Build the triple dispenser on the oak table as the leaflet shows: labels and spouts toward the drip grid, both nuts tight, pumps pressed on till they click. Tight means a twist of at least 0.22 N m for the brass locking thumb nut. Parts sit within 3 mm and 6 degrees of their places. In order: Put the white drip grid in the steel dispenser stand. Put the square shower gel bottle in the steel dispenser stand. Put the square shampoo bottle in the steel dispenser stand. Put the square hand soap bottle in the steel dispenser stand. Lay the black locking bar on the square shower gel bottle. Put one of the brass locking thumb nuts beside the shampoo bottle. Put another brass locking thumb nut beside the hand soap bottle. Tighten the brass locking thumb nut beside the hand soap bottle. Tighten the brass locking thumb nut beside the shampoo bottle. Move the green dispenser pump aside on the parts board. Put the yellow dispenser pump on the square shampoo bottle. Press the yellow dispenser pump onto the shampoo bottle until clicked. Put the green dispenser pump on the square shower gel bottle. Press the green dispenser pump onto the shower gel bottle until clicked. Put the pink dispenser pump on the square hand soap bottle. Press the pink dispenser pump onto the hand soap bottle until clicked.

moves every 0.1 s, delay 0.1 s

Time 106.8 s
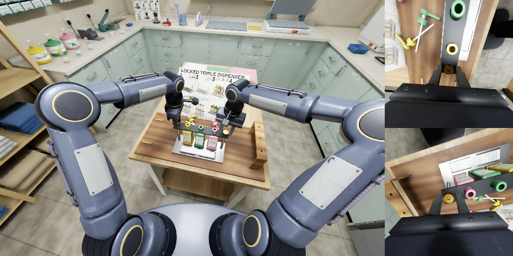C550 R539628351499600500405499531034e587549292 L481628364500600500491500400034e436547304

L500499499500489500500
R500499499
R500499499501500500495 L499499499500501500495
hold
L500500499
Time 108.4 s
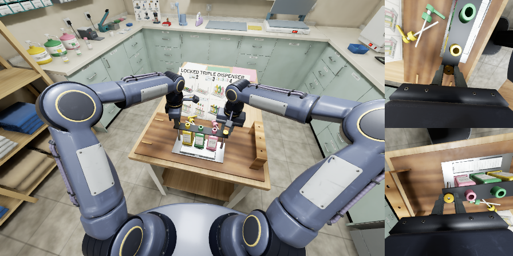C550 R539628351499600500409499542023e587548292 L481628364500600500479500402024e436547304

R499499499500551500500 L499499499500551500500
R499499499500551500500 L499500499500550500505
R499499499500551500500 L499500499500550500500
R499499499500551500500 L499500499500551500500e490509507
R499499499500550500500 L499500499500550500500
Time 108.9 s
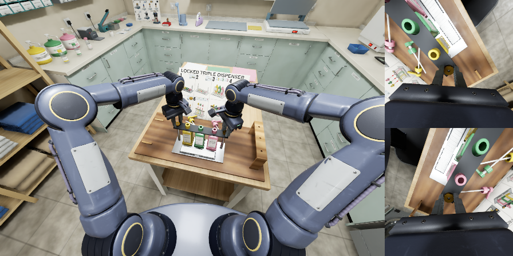C550 R539628351500600501473499596023e583545290 L481628364500600500412500452023e432550306

R499499499500550500500e495497499 L500500500500550499500
R499499499500550500500 L500500500500550499500
R499499499500551500500 L500500500500551500500
R499499499500550500500 L500500499500550500500e492511507
R499499499500550500500 L500500499500550499500
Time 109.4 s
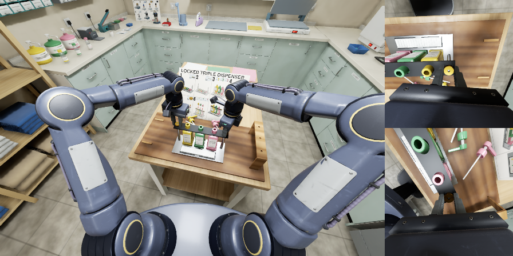C550 R539628351500600501563499578023e579542289 L481628364500600499410500543023e427554309

R499499499500547500500 L500500499500547499500
R499499499500529500500 L501500499500529499500
R499499499500510500500
hold
L501499499500500500500
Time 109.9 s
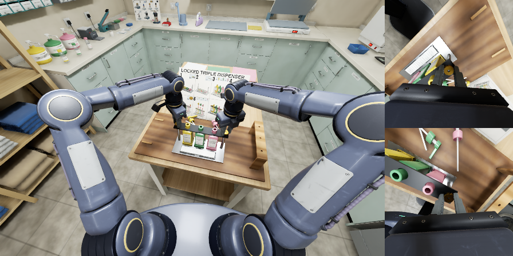C550 R539628351501600500594499534023e576541288 L481628364500600499445501584023e425557311

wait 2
R499499499500519500500 L501499499500519499500
R499499499500539500500 L501499499500539499500e493510507
R499499499500546500500 L501499499500546499500
R499499499500546500500 L501499499500546499500
R499499499501547500500 L501499499500547499500
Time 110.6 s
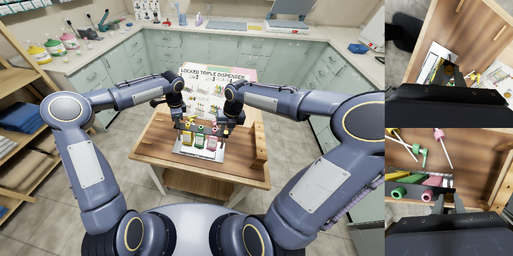C550 R539628351501600500598499481023e573540287 L481628364500600499496501600023e422561313

R499499498501548500500 L501499498500548500500
R499499498500549501500 L501499498500549500500e494513508
R499499499500549501495 L500499498500549500500
R500499500500548500500 L499500499500548500505
R500499499500544500505 L500500499500544500500
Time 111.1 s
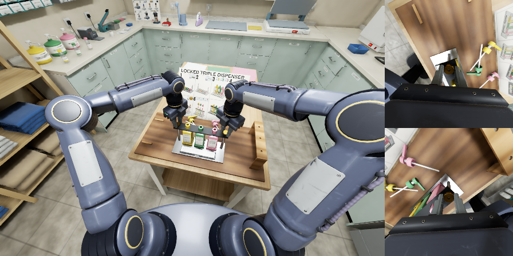C550 R539628350500600499547499412024e569538286 L481628364500600500575501566025e419566316

R500500499500527500500 L500500499500527500500
R500500499500511500500 L499500499500510500505
hold
hold
hold
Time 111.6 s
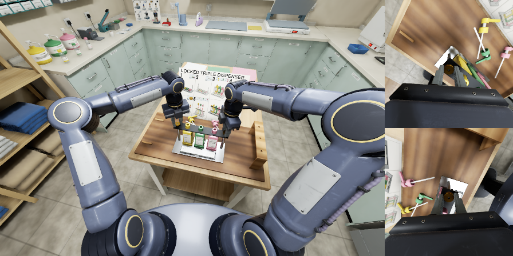C550 R539628351500600499516499401025e568538285 L481628364500600500592500539024e419568317

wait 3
L500500499500517500500e498508504
L500500499500531500500
L500500499500524500500
L500500499500509500505
hold
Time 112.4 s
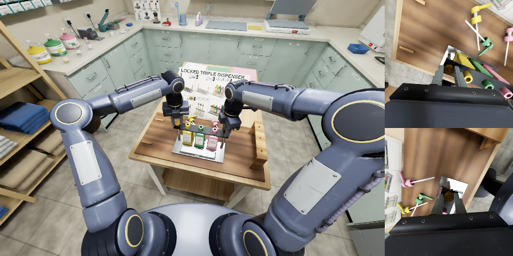C550 R539628351500600499516499401025e568538285 L481628364500600500600500510025e418570318

hold
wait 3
R500500499500500500510 L500499499500501500510
R500500499500500500509 L500499499500501500509
L500499499500500500500
hold
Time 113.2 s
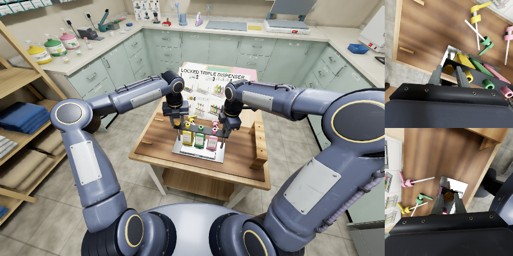C550 R539628351500600499516499401025e568538285 L481628364500600500600500509035e418570318

hold
hold
R501493499 L500493500
R501482500 L500481502500499499500
R508478508504502500500 L500478510500495496500
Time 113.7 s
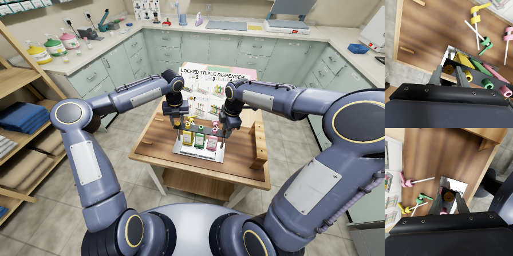C550 R539626351500600499516499401034e568537285 L481626364500600500600500509034e418570318

R521484522509505500500 L501486522500490492500
R529492531513507499500 L501495529499487490500
R531495534515507499500 L501499532499485489500
R531496533515507500500 L501500529500485488488e498516509
R531496532515507500500 L501502527500486488500
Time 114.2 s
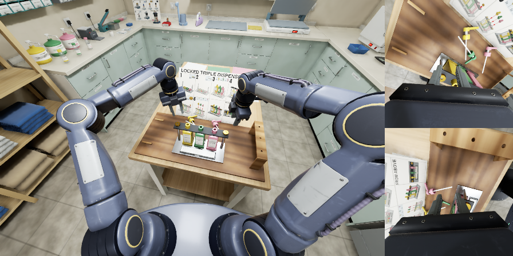C550 R551620365502598519506519402034e571537282 L482621378516599500594485531034e419572320

R528496529513507500500 L501506525500486488500
R522496523510505500500 L501511522500485489500
R515498514506503500500 L501517518499485489500
R506499505 L502521513499486488500
L502525508500485488500
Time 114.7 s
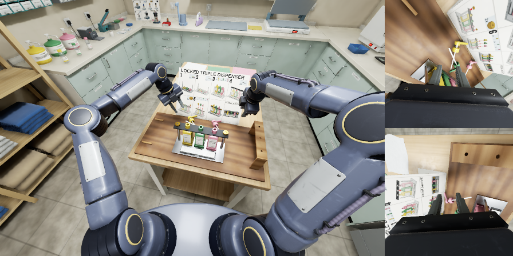C550 R563619377504593535497535407034e572538283 L482627390536593506577467554034e416580323

R499499499501500499500 L502526504500485488500
L502528501500486488500
R500499499500500500500 L502529501500486488500e479521495
L504529501499488490500e484522497
L507525502499492493500e494518502
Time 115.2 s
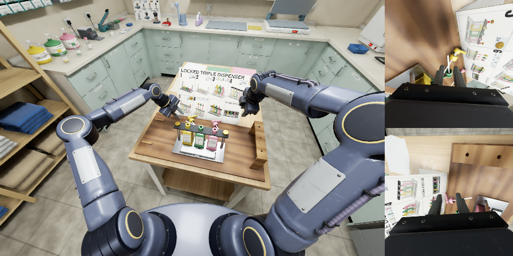C550 R563618377504593536497536407034e573538283 L484644393554582518549452573022e404591321

Re503501502 L507517502500495497500e499512503
L504507500e500505501
hold
hold
R499499499
hold
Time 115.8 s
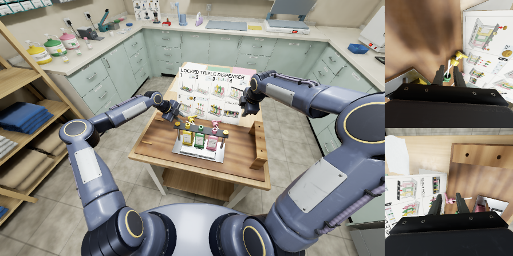C550 R563618377504593536497536407034e573538283 L486648393555581520544451575022e404594321

hold
hold
L505506501500500499500
L510513503
L512516504501500499500
L511515503
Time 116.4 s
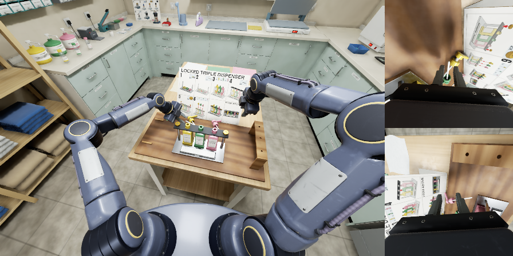C550 R563618377504593536497536407034e573538283 L489652395556580520544451575022e405596323

L510513503
L509512502
L505508501
hold
hold
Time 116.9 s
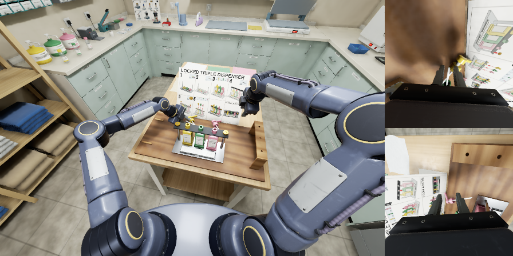C550 R563618377504593536497536407034e573538283 L493658396556580521544450575022e408600326

L500499499500500500478
hold
hold
hold
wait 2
L500497499
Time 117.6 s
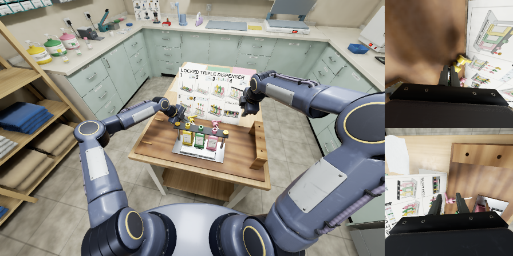C550 R563618377504593536497536407034e573538283 L493658396556580521544450575004e409600326

L498485500
L494474502
L479473509
L464476518500500499500
L455480523
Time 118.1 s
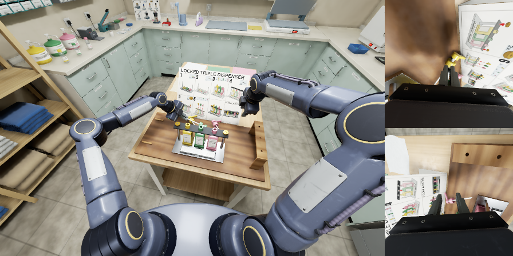C550 R563618377504593536497536407034e573538283 L489650398556580521544450575004e407596324

L453482523500500499500e495508498
L453483523501500499500
L455485522
L455488522500500499500
L457496522
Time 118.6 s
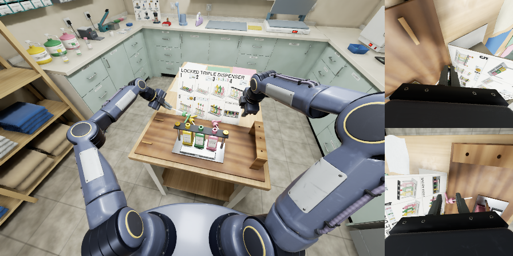C550 R563619377504593536497536407034e573538283 L461640412558579521543449575004e407599325

L471519514
L486539506501500500500
L496540502
L500530499
L501521499500499500500
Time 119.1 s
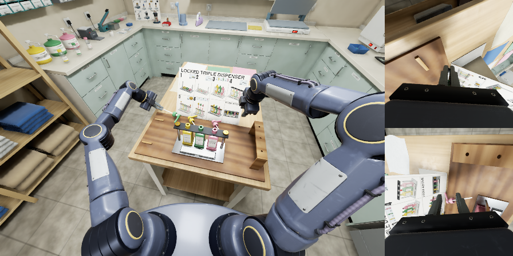C550 R563619377504593536497536407034e574538283 L451652418559578521542448574004e410607327

L500516499
L500508499
hold
hold
hold
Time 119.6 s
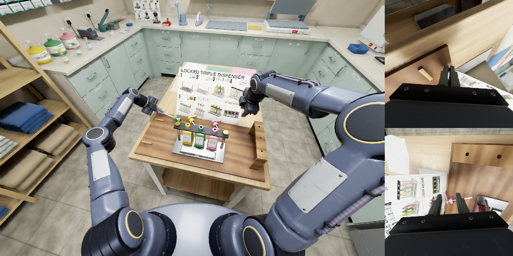C550 R563619377504593536497536407034e573538283 L451659418559578521541448575004e409610327

hold
L501499498
L502499498
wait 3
L501499499501500500518
hold
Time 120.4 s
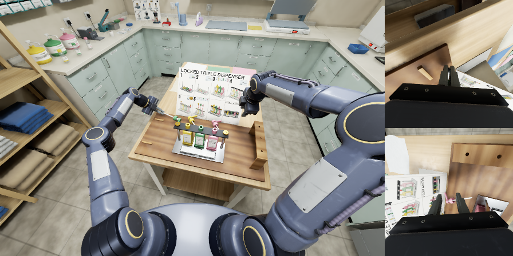C550 R563619377504593536497536407034e573538283 L451659418559578521542448575004e409610327

L500499499500500500500
hold
hold
hold
L499497498
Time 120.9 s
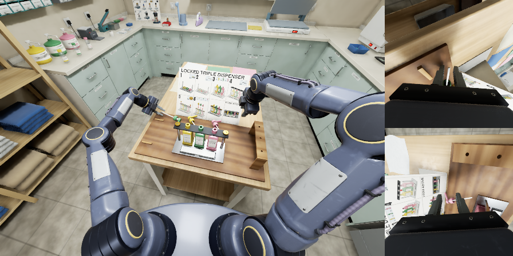C550 R563619377504593536497536407034e573538283 L451659418559578521542448575022e409610327

L494489496
L492480493500501501500e494493495
L508478488500504505500
L530484483500508510500
L543489483500511513500
